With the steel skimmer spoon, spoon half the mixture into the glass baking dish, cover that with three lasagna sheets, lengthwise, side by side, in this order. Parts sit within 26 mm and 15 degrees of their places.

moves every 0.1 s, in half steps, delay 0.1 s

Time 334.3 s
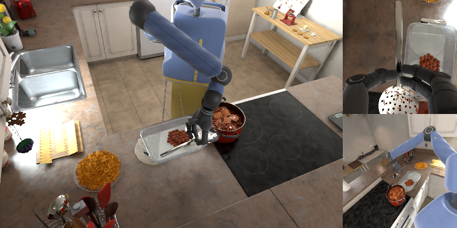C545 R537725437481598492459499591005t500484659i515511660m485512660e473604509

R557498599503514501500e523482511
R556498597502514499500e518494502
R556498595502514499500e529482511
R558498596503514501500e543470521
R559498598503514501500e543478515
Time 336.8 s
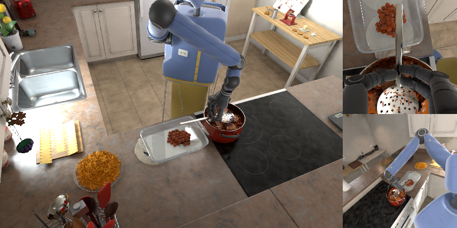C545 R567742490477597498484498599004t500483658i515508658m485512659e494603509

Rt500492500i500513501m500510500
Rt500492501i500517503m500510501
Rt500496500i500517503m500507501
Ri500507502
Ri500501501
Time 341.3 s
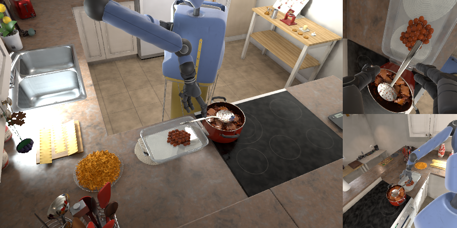C545 R541725485529593479441535573085t500440677i515547678m485547678e421605527

R461500492490472476500t500510500i500495500m500495500
R463504491490472476500t500511500e385582552
R464506493490472476500t500501500i500498500m500498500e396580554
R464510493490472476500t500508499i500491499m500492499
R466514493490472476500t500505500i500499500m500499500
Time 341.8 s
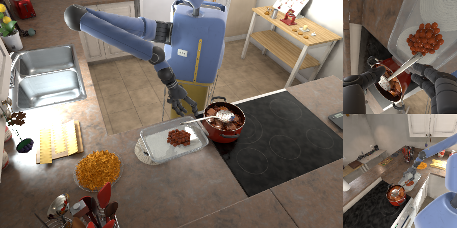C545 R530726482554582481434555552067t500452677i515541678m485541678e391624540

R465514491490470476500m500501500
R465514491490470476500t500502500
R466514493489472474500t500501500
R468514492489472474500
R466514493490472476500
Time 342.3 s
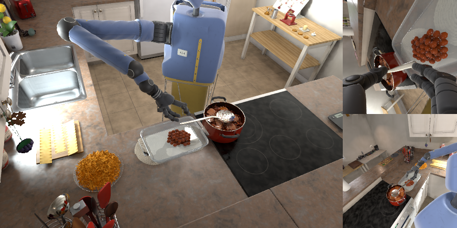C545 R521730480574567491438573528060t500458676i515540678m485540678e373645552

R467516490490472476500e475552521
R470516491490472476500
R472516493490472476500
R482524496492472477500
R495532497492472477500
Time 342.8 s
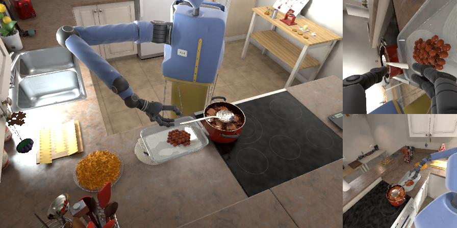C545 R512734478587549506451587505060t500458676i515540678m485540678e367658556

R506530500491476480500
R509524501492480484500
R507514502497488491500
R505504503499496496500
hold
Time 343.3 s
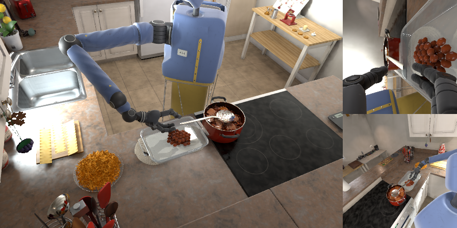C545 R513740478591537520464593493060t500458676i515540678m485540678e369667550

hold
hold
hold
R504498501
R506498500
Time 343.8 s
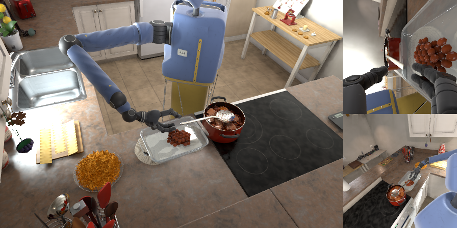C545 R513740478591537519464593492060t500458676i515540678m485540678e369668550

hold
hold
hold
hold
R524502509502500493500
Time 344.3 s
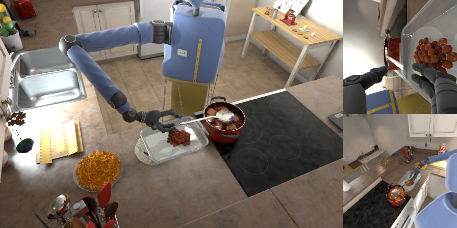C545 R513740478591537519464593492060t500458676i515540678m485540678e369668550

R545506514502502487500
R556508517503502484500
R554502516504502482500e506552487
R549490513506500479500
R544474511505500477500
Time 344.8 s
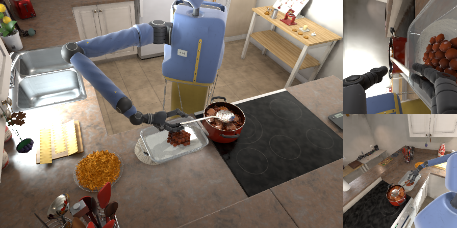C545 R526741481595523520478597496060t500458676i515540678m485540678e371679546

R542468511504502475500
R539468510504502475500
R542472511503500478500
R546478510502500482500
R548484511504502486500
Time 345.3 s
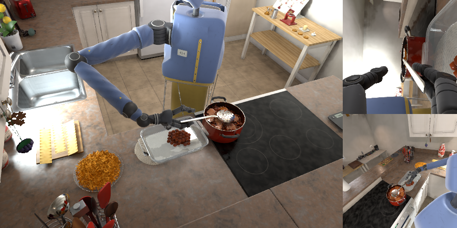C545 R537733483598503521497600499060t500458676i515540678m485541678e373692543

R549488513504502488500
R548490511502500489500e519532481
R545490508501500491500
R539494508500500494500
R530496509501502496500
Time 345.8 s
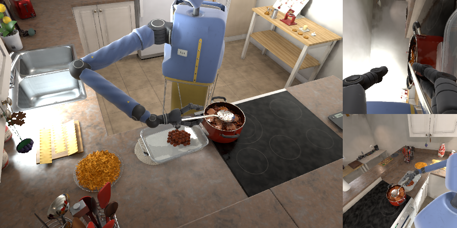C545 R547730485598495521505600501060t500458676i515540678m485541678e378698539

R526496508
R526496508
R519496506
hold
hold
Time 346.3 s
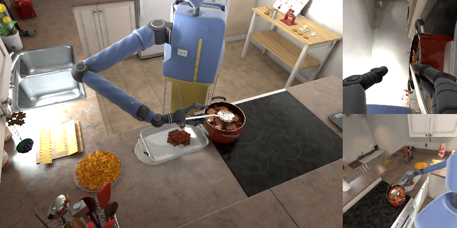C545 R553730487598493520506600502060t500458676i515540678m485541678e380701536

hold
R503498501
Rt500502500i500498500m500498500
R503500501t500505500i500495500m500495500
R505502503499500504500
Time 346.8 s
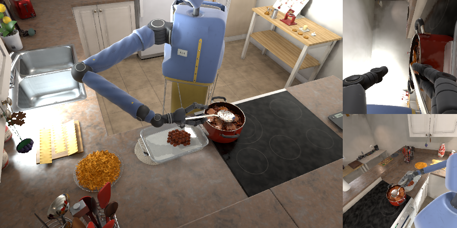C545 R553730487598493520506600502058t500459676i515540678m485540678e380701536

R505504503498500507500t500505500i500495500m500495500
R505504503498500507500t500505500i500495500m500495500
R503504503498500507500t500505500i500495500m500495500
R503504501498500507500t500505500i500495500m500496500
R504504501498500507500t500505500i500495500m500496500
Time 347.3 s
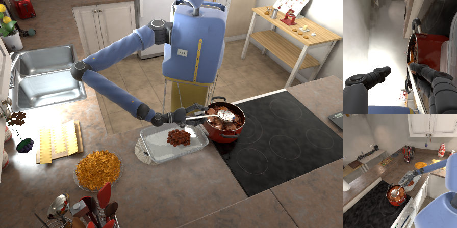C545 R553732487598499520501600500043t500467677i515533678m485533678e381699535

R505504503500500506500t500505500i500495500m500496500
R505504503500500506500t500505500i500495500m500496500
R503504501498500507500t500505500i500495500m500496500
R503502501498500507500t500505500i500495500m500496500
R505502503498500507500t500505500i500495500m500496500
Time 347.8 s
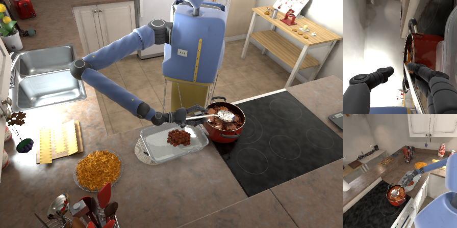C545 R553734487598504520496600500029t500474676i515525678m485527678e381695535

R505504503498500507500t500505500i500495500m500496500
R504504501498500507500t500505500i500495500m500496500
R503504501498498507500t500505500i500495500m500496500
R503504503498498507500t500505500i500495500m500496500
R505504503498500507500t500505500i500495500m500496500
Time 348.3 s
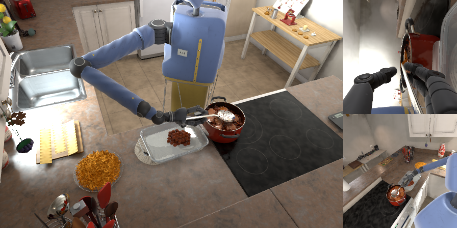C545 R554735487597510520490599498015t500482676i515518678m485521678e381692533

R505504503500500506500t500505500i500495500m500496500
R503504503500500506500t500505500i500495500m500496501
R503504501498500507500t500505500i500495500m500497501
Rt500505500i500495500m500496501
Ri500495500m500496500
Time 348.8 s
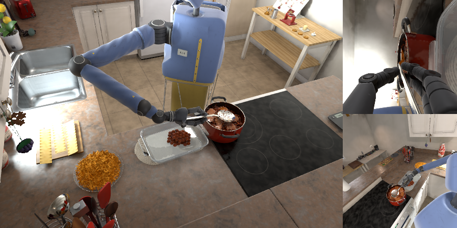C545 R554737487597515520485599497001t500490676i515511678m485514678e382688533

Rt500499500m500495500
Rt500499500i500500499m500495500
Rt500508497i500494497m500495498
Rt500518492i500487494m500490495
Rt500521489i500484493m500487493
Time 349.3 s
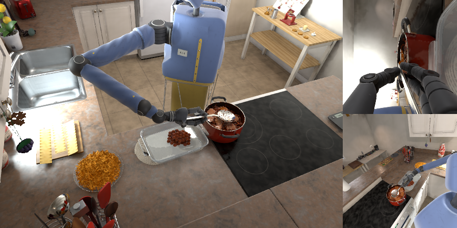C545 R554737487597516520485599497000t500491676i515509678m485509678e382688532

Rt500517491i500486494m500489494
Ri500486494m500489495
hold
hold
hold
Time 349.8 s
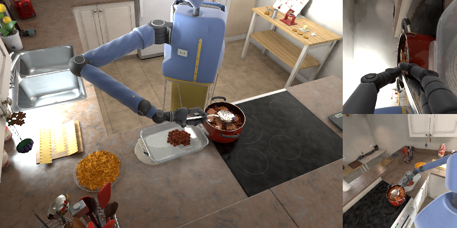C545 R554737487597515520485599497000t500493676i515508678m485508677e382688532

hold
hold
hold
hold
hold
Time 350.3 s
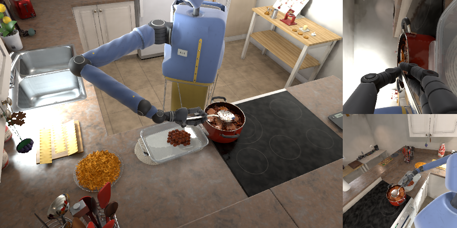C545 R554737487597515520485599497000t500493676i515508678m485508677e382688532

hold
hold
hold
hold
hold
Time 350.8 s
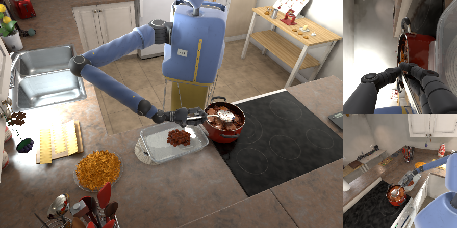C545 R554737487597515520485599497000t500493676i515508678m485508677e382688532

hold
hold
hold
hold
hold
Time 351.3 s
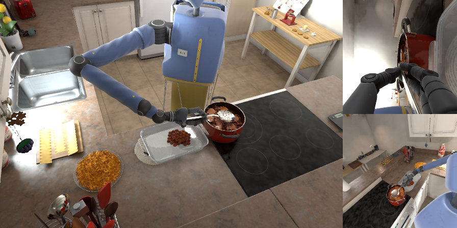C545 R554737487597515520485599497000t500493676i515508678m485508677e382688532

hold
hold
hold
hold
hold
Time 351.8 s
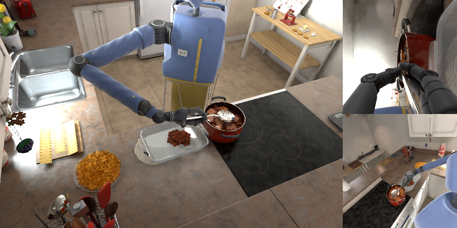C545 R554737487597515520485599497000t500493676i515508678m485508677e382688532

hold
hold
hold
hold
hold
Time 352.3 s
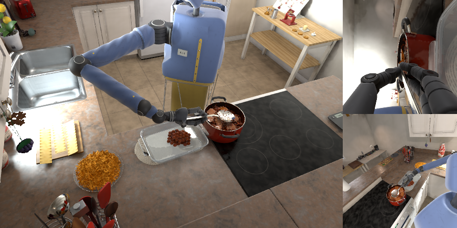C545 R554737487597515520485599497000t500493676i515508678m485508677e382688532

hold
hold
hold
hold
hold
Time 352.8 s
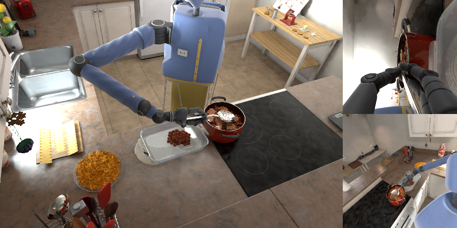C545 R554737487597515520485599497000t500493676i515508678m485508677e382688532

hold
hold
hold
hold
hold
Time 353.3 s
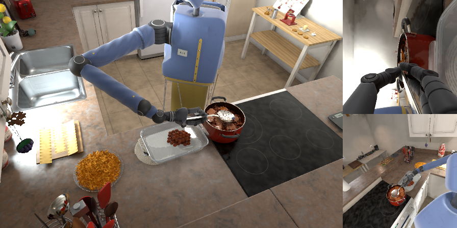C545 R554737487597515520485599497000t500493676i515508678m485508677e382688532

hold
hold
hold
R503466501498500513500e499446498
R501432502496500527500e498404501
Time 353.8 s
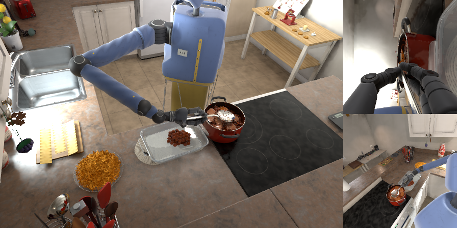C545 R554737487597516520484599497000t500493676i515507678m485508677e382688532

R503410503493500534500t500518491i500485493e497400503
R505410503493502536500t500521488i500482491m500486493e507400502
R505410503494500538500t500523487i500480490m500483492
R507418502492500539500
R511422501492500539500
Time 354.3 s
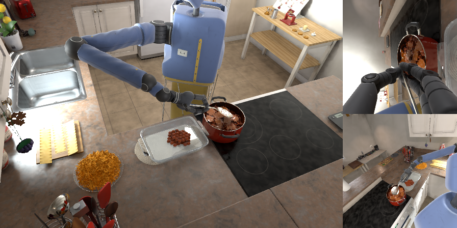C545 R554715487587546517454589493000t500495675i515507678m485506676e384661532

R512430504492500539500
R515438506492500539500
R516446505492498539500e573370498
R518452504492498539500
R523456505492500539500
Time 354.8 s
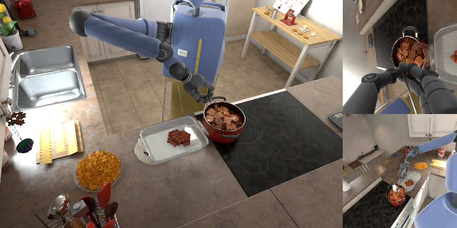C545 R556700487566574513427567487000t500495675i515507678m485505676e399626530

R526460508490500539500
R528466507490500539500
R530478509492500539500
R532494508492500539500
R532520506492498532500
